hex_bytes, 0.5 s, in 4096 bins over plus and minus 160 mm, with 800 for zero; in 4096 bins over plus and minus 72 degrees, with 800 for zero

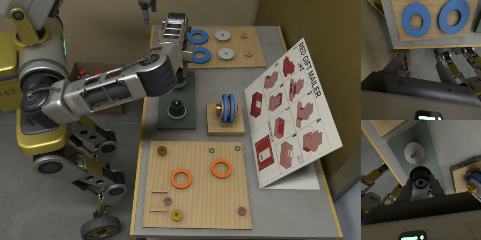R -10 779 792, 0 100 -1, 98 0 -18, 43. L -125 768 1123, 0 100 0, -27 0 -96, 83. Base. Camera 909, 0 80 60, 100 0 0

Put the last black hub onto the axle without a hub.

8D37947F4800800800AED8008008008008008003F4800800800
